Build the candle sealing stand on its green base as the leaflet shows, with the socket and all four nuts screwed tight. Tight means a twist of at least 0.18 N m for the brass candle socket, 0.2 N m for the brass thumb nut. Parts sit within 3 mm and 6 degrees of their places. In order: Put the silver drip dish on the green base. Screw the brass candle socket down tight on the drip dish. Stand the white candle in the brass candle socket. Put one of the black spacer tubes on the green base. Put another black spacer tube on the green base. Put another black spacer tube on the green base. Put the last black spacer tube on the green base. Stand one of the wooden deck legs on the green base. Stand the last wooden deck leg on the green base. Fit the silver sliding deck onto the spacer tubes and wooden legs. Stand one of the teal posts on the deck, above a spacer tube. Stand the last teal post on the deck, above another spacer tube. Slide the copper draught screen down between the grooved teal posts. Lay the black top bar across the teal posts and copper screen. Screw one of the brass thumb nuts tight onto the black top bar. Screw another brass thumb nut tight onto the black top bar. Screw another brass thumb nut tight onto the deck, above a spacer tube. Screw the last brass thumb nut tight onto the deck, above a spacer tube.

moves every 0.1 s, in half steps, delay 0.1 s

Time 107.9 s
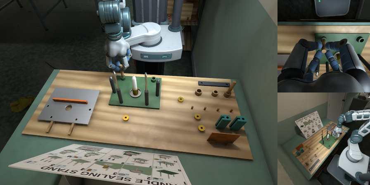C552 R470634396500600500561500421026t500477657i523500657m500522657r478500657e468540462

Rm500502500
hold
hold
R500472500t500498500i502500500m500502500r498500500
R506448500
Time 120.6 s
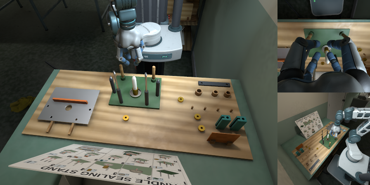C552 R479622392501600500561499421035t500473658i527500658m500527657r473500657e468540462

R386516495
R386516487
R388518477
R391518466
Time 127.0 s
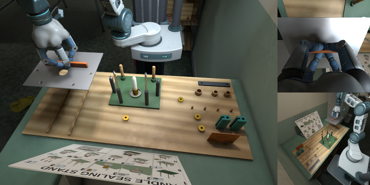C552 R428597365500600500561500421012t500485656i515500657m500516656r484500656e458543430

R612486526e534486548
R614486525
R614486525
R611486525
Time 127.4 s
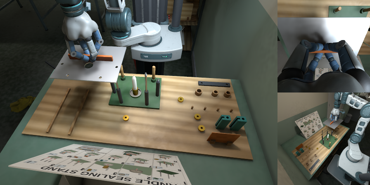C552 R451595370500600499561500421012t500485656i515500657m500516656r484500656e466539441

R611484525
R611484525
R611486525
R591496521
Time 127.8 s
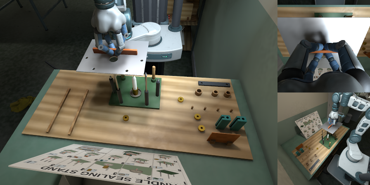C552 R477593376500600500561500421012t500485656i515500657m500516656r484500656e470539448

R556514513t500525483m499460467r539501469
R525520506
R510510502
hold
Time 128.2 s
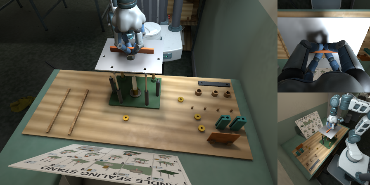C552 R487597379500600500561500421012t500485656i515500657m500516656r484500656e470539448

hold
hold
R500496500
hold
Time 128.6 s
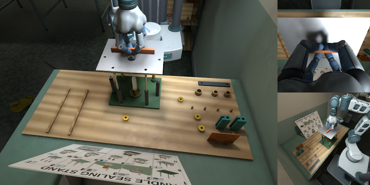C552 R488597379500600500561500421012t500485656i515500657m500516656r484500656e471539448

R500498500t500524484i460501467m499460468r539501470
R501504501
R500506503i460501466m499460467r539501469
R500506503
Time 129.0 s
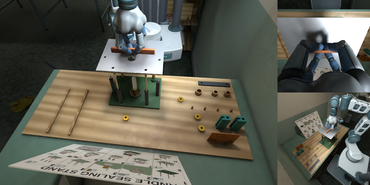C552 R488597379500600500561500421012t500485656i515500657m500516656r484500656e471539448

R500506503
R499508501
R499506501i460501466m499460467r539501469
R500506500i460501466m499460467r539501469
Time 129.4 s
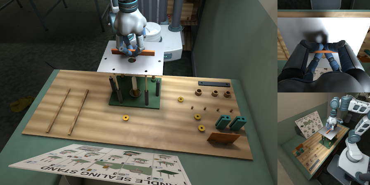C552 R488599379500600500561500421012t500485656i515500656m500516656r484500656e470539449

R501506501i460501466m499460467r539501469
R500506500i460501466m499460467r539501469
R500506500i460501466m499460467r539501469
R500506500i460501466m499460467r539501469
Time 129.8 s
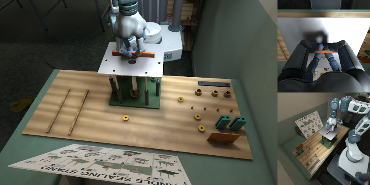C552 R488601379500600500561500421012t500485656i515500656m500516656r484500656e470539449

R501504501i460501466m499460467r539501469
Ri460501466m499460467r539501469
Ri460501466m499460467r539501469
Ri460501466m498460467r539501469
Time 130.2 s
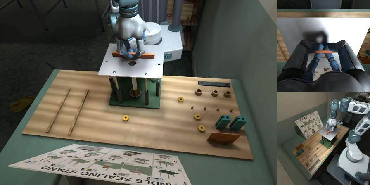C552 R488603379500600500561500421012t500485656i515500656m500516656r484500656e470539449

Ri460501466m498460467r539501469
Ri460501466m498460467r539501469
Ri460501466m498460467r539501469
R500498500i460501466m498460467r539501469
R499500501i460501466m498460467r539501469
Ri460501466m498460467r539501469
Ri460501466m498460467r539501470
Ri460501466m498460467r539501470
Ri460501466m498460467r539501470
